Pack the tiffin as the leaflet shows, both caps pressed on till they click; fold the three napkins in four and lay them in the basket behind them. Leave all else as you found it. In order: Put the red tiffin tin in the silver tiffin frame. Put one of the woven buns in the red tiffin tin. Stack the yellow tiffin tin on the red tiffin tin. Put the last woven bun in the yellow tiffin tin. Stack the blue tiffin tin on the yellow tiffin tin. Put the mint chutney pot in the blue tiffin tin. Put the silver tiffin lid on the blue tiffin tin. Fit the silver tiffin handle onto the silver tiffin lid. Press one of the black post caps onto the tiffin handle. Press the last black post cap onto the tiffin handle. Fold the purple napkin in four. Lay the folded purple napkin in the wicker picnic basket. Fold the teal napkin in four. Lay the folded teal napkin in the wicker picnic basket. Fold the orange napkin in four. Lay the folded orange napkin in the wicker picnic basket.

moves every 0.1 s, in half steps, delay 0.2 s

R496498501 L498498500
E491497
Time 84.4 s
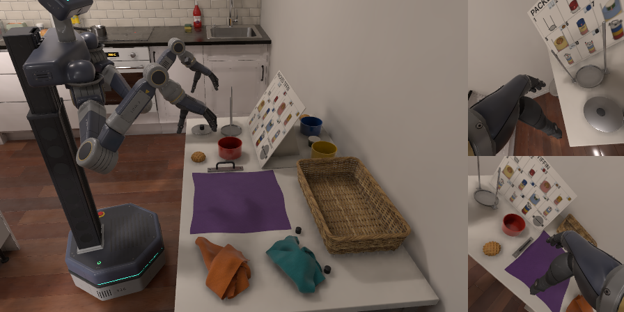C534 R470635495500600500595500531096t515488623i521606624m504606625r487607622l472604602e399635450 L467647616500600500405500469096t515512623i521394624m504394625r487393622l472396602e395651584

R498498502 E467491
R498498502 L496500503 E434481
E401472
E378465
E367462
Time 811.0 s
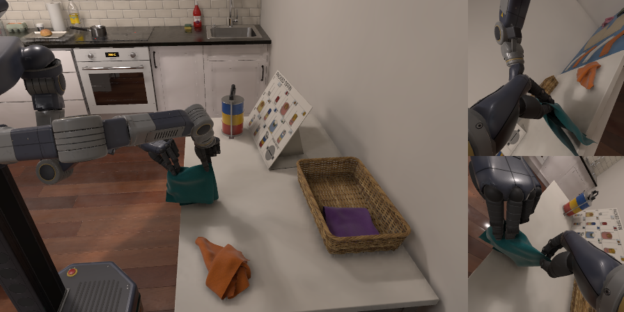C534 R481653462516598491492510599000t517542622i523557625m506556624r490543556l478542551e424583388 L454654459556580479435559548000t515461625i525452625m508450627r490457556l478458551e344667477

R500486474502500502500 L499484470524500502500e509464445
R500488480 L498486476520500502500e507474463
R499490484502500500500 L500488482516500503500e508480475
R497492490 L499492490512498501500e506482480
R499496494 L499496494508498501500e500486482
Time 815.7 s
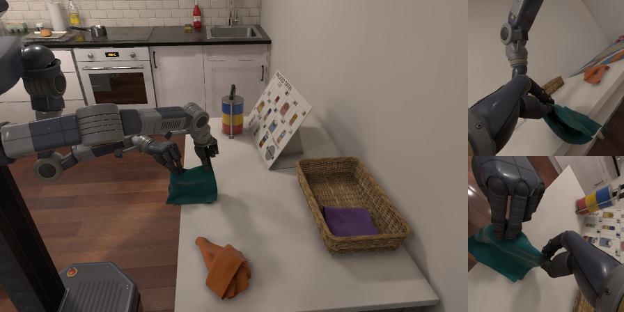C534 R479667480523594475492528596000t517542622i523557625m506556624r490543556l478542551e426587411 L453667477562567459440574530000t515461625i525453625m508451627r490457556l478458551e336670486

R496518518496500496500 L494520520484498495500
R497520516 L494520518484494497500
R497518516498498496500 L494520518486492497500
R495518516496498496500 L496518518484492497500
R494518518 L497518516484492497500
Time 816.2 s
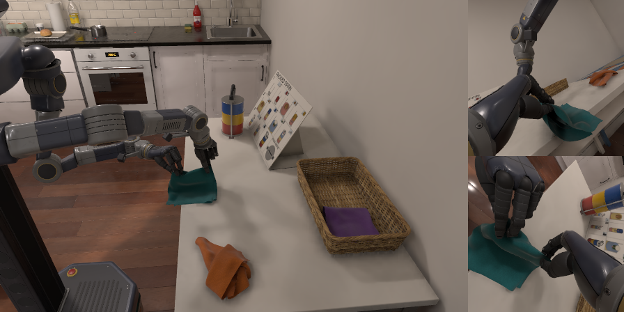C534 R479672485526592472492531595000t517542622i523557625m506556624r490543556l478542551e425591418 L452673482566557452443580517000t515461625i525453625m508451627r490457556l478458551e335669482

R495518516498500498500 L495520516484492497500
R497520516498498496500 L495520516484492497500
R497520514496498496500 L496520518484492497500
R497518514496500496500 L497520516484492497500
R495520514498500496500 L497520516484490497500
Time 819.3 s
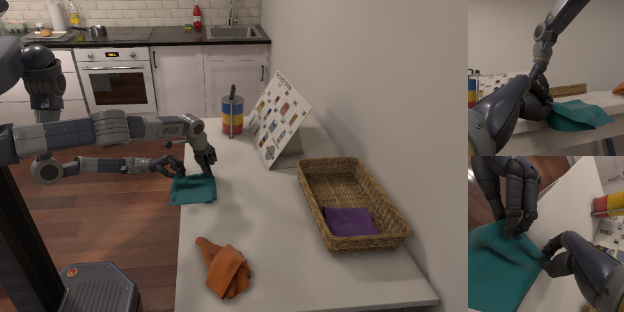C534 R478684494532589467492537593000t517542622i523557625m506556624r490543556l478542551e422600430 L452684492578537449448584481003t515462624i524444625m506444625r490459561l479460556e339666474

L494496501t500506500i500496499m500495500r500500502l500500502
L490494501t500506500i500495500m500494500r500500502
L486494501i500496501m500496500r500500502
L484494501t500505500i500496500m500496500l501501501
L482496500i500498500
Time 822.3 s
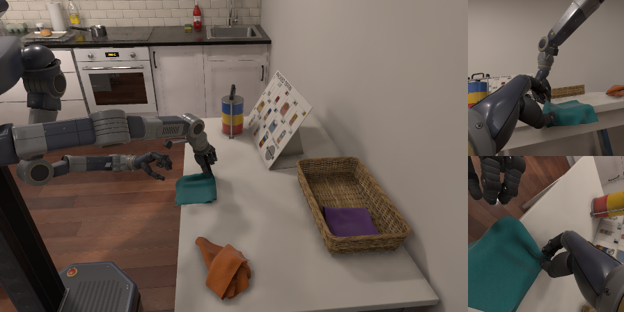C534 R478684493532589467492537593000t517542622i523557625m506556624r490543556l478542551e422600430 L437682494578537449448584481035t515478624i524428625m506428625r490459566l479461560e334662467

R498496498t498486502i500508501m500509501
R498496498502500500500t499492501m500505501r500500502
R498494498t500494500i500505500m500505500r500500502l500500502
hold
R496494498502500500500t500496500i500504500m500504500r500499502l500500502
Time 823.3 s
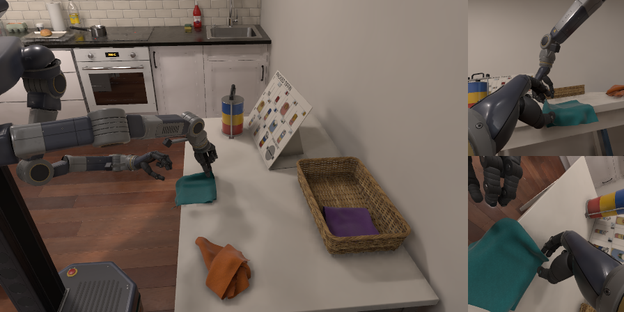C534 R478681493531591471493532594031t515524624i523570625m506569625r490540566l478540559e423597426 L437682494578537449448584481035t515478624i524428625m506428625r490459566l479461560e334662467

R496482496506504503500t500497500i500503500m500503500
R496482496506504503500
R496482496506502503500t501497500i500503500m500503500
R498484496
R498488496504502500500t500498500m500502500
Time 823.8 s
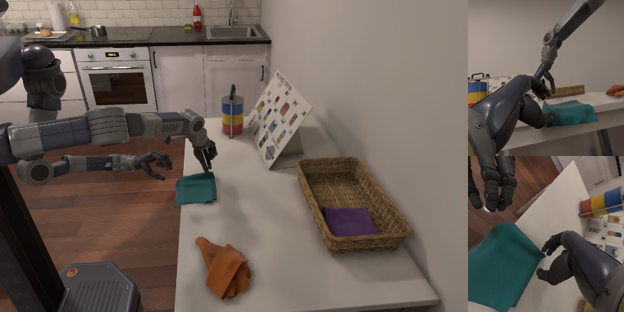C534 R477676492528593476494527596038t514520624i523574625m506573625r490540566l479539560e425594422 L437682494578537449448584481035t515478624i524428625m506428625r490459566l479461560e334662467

hold
R498496498
hold
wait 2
R497496494504502500500t500499500i500501500m500501500
R493492485508506501500t500498500i500502500m500502500
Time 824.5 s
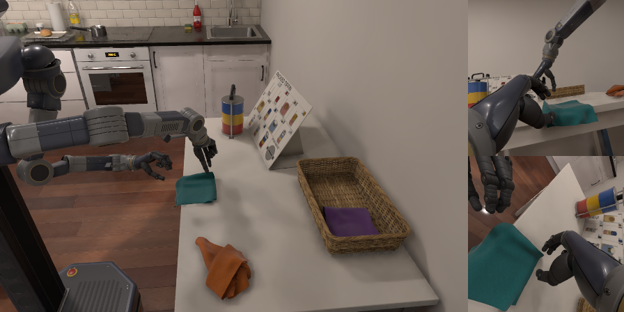C534 R477674492527594477495525597042t515518624i523575625m506576625r490540566l479539560e425593419 L437682494578537449448584481035t515478624i524428625m506428625r490459566l479461560e334662467

R490486473514512501500
R487482463518518504500t500497500i500503500m500503500
R484480452524522504500m500502500
R481478446528524505500t500497500i500503500m500503500
R479476444530526505500
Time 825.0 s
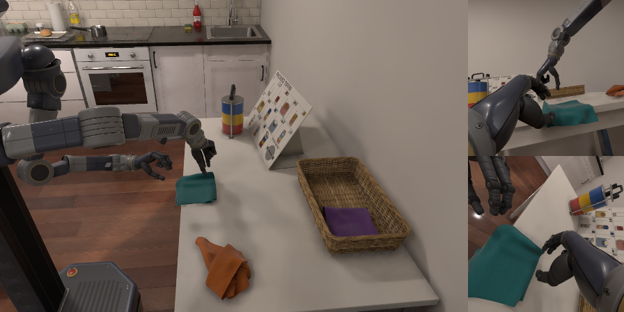C534 R476672487524596484503515599046t515516624i523577625m506578625r490540566l479539560e426588409 L437682494578537449448584481035t515478624i524428625m506428625r490459566l479461560e334662467

R479476444528526505500t500497500i500503500m500503500
R479480446528526505500
R479486446528526505500t500496500i500503500m500503500
R479492448528524499500
R478498452529522493500t500497500i500503500m500503500
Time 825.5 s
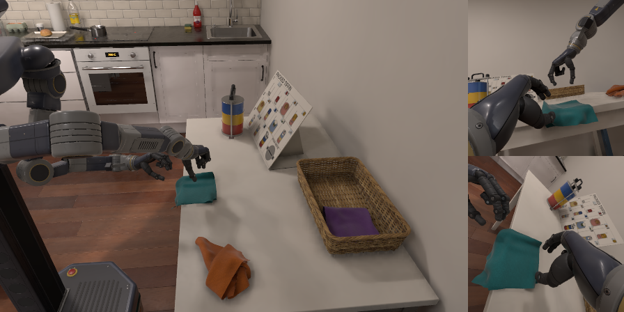C534 R471666473520598505527489596054t515513624i523581625m506582625r490540566l479539560e423580386 L437682494578537449448584481035t515478624i524428625m506428625r490459566l479461560e334662467

R476504454529522489500e480500450
R476508452529524489500t501497500i500503500m500503500e481530440
R478512452527524488500e475560419
R478512452527524488500t500497500i500503500m500503500e468580415
R478512452527524488500t500498500e459588420
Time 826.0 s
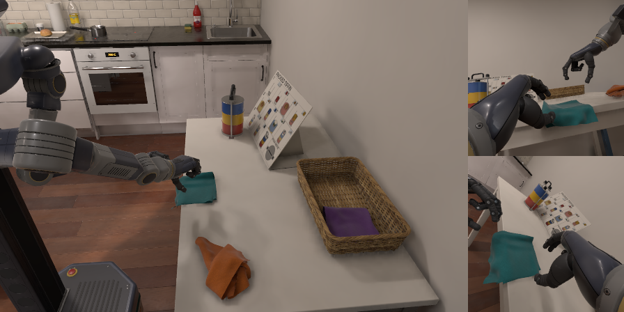C534 R465666460529592526546462581062t515509624i523585625m506585625r490540566l479539560e417579370 L437682494578537449448584481035t515478624i524428625m506428625r490459566l479461560e334661467

R476510454527522488500t500497500i500503500m500502500e452586427
R478508460525520490500e449582441
R481508468523518492500m500502500e446582451
R486506479515512493500m500501500e457564468
R491502487509508495500e473536484
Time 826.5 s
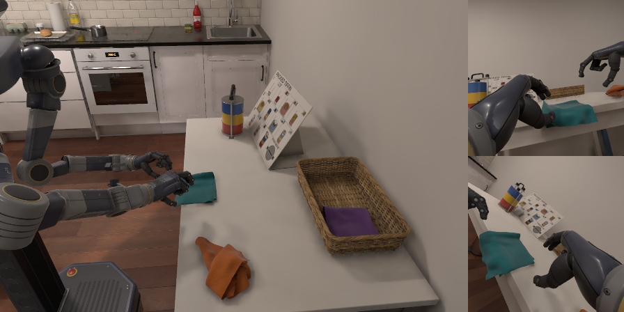C534 R460668447546579540556439557069t515505624i524589625m506589625r490540566l479539560e405601349 L437682493578537449448584482035t515478624i524428625m506428625r490459566l479461560e334661467

hold
hold
hold
hold
hold
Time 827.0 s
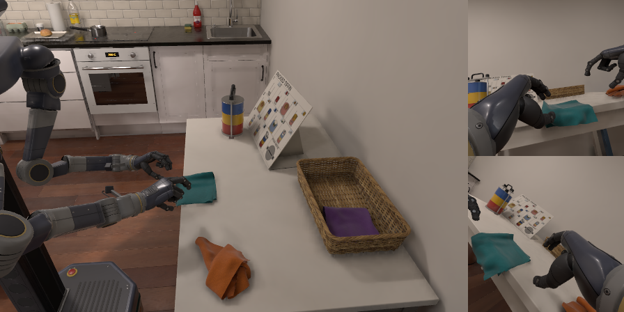C534 R459669444552574543557433547070t515504624i524589625m506590625r490540566l479539560e398610344 L437682493578537449448584481035t515478624i524428625m506428625r490459566l479461560e334661467

hold
hold
R498500504
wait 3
B497503500
B487510500
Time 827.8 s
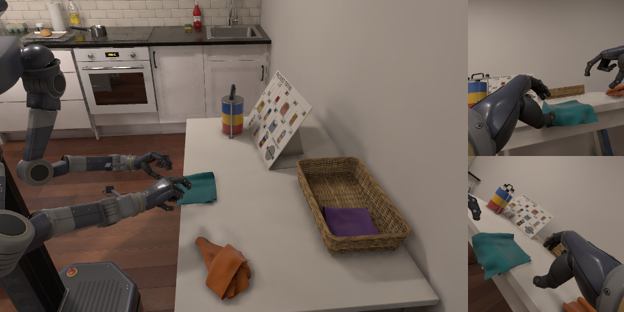C534 R459669444551574543557433548070t515504624i524589625m506590625r490540566l479539560e399610345 L437682493578537449448584481035t515478624i524428625m506428625r490459566l479461560e334661467

R496498504500500500500 B474520500
L491496507498500498500 B465528501
B461531501
B464528501
B473522500
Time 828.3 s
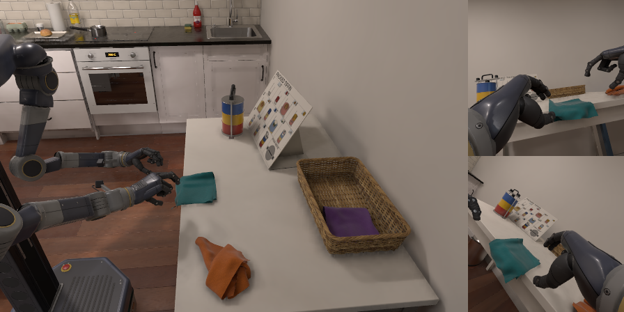C534 R446669453551574543557433548070t515504624i524589625m506590625r490540566l479539560e389610352 L424682502578536449449584481035t515478624i524428625m506428625r490459566l479461560e324661474

R509504493 B486512500
hold
L507502495
hold
hold
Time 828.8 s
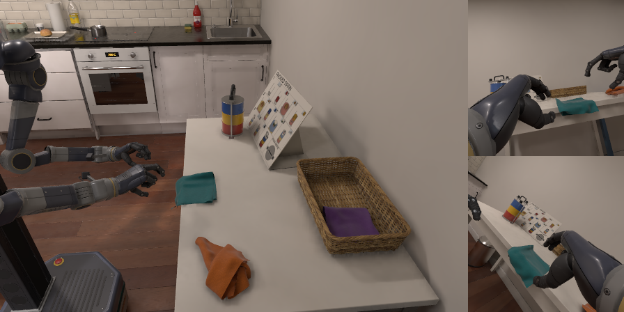C534 R435669460551574543557433548070t515504624i524589625m506590625r490540566l479539560e376610360 L414682509578536449449584481035t515478624i524428625m506428625r490459566l479461560e311662483

hold
hold
hold
hold
hold
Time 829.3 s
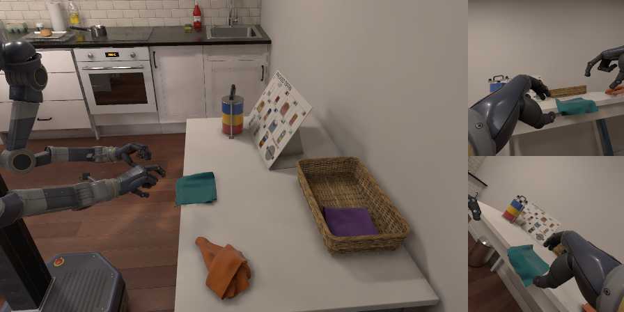C534 R435669460551574543557433548070t515504624i524589625m506590625r490540566l479539560e376610360 L414682509578536449449584481035t515478624i524428625m506428625r490459566l479461560e312661482

hold
L498498502
L504496500502500500500
L512494497504502500500
L521492494508502501500
L529490491510504499500e494514526
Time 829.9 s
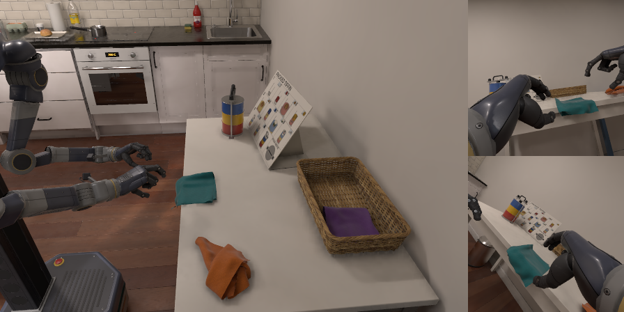C534 R436669460551574543557433548070t515504624i524589625m506590625r490540566l479539560e376610360 L415682509578537449448584482035t515478624i524428625m506428625r490459566l479461560e312662482

L535486487514504499500e493520535
L542482480516504499500e492520539
L545476472518504500500e496520544
L546474462522506498500e497520550
L544474454524506496500e501522558
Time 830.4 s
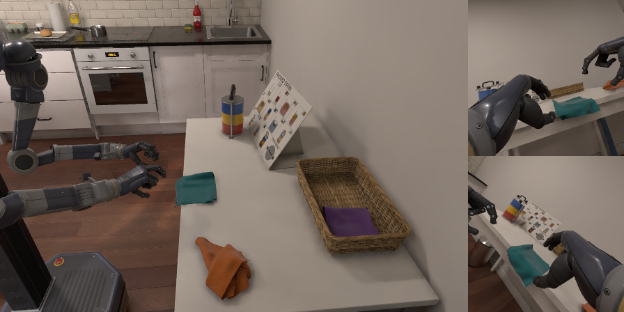C534 R436669460551574543557433548070t515504624i524589625m506590625r490540566l479539560e376610360 L424679505576543451448585493035t515478624i524428625m506428625r490459566l479461560e310666490

L541472446526506496500e502522564
L536470437527504494500e508520569
L528470434525504494500
L520476438523504494500
L511482447520504496500
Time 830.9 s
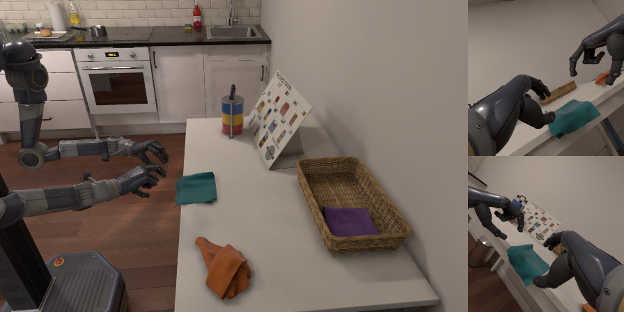C534 R436669460551574543557433548070t515504624i524589625m506590625r490540566l479539560e376610360 L436672492575551458450585516035t515478624i524428625m506428625r490459566l479461560e311672507

L504492460516502499500e527502599
L496502476510500501500e529494601
L491514493506500503500e529486603
L487522509503498506500e527478601
L484528521503498506500e523472597
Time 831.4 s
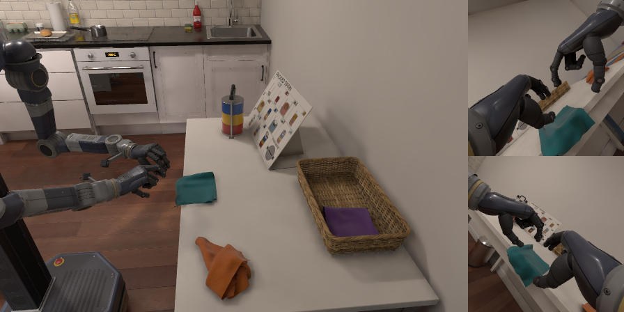C534 R436669460551574543557433548070t515504624i524589625m506590625r490540566l479539560e376610360 L439669479574557465452582531035t515478624i524428625m506428625r490459566l479461560e318673532

L479532528501498506500e520466592
L475538532499496508500e516460586
L472540538499496508500
L470540541499498506500e510456569
L468536541499498506500e508456561
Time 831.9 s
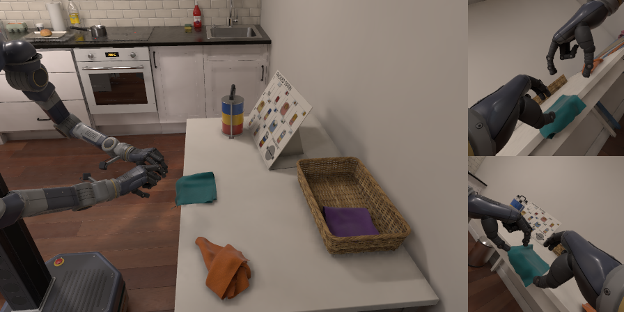C534 R436669460551574543557433548070t515504624i524589625m506590625r490540566l479539560e376610360 L435678485572562468447578532035t515478624i524428625m506428625r490459566l479461560e323665558

L470532539497498506500e505458551
L470528537497498506500e502462542
L473524534499498506500e501468534
L479518528e502474526
L484512523500500504500e502480518
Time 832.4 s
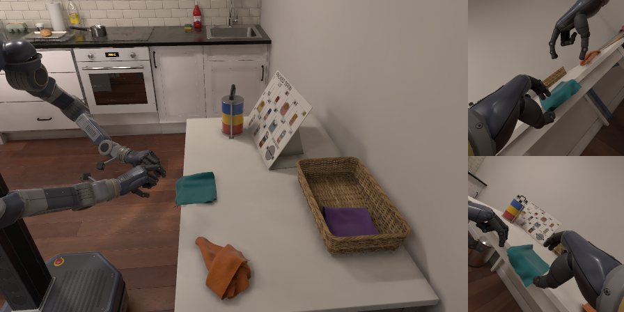C534 R436669460551574543557433548070t515504624i524589625m506590625r490540566l479539560e376610360 L427688496569565468442576529035t515478624i524428625m506428625r490459566l479461560e325653574

L489508515e501486512
L493502505e502494504
hold
hold
hold
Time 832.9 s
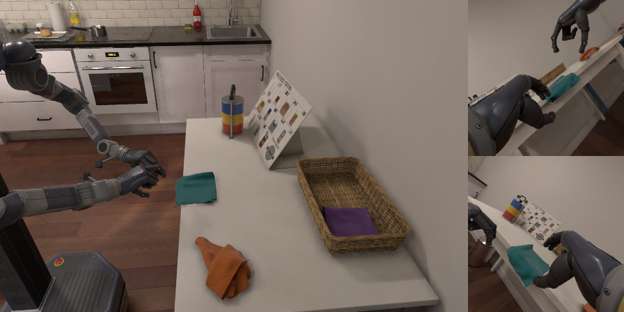C534 R436669460551574543557433548070t515504624i524589625m506590625r490540566l479539560e376610360 L423691501567567468439574529035t515478624i524428625m506428625r490459566l479461560e325648579

R498502498
R498508496496502502500
R497518492493502505500e498506500
R495526489491502507500e492514497
R494536483487502509500e492514497
R490544483485500511500e492514497
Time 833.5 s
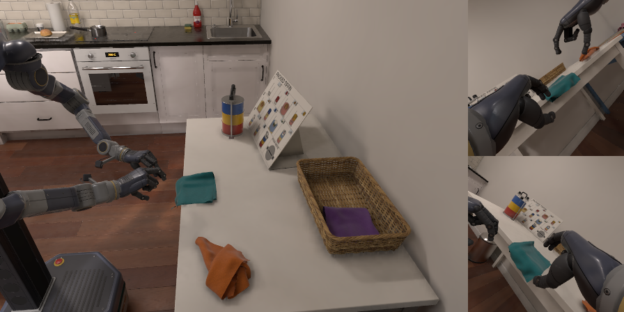C534 R435673458550577540559436549070t515504624i524589625m506590625r490540566l479539560e376611360 L423691501567567468439574529035t515478624i524428625m506428625r490459566l479461560e325648579

R484550482483500512500e490518497
R478554480483498514500e488518497
R472558481482496518500e486522497
R465560487484492521500e484526497
R458556494488488519500e484524497
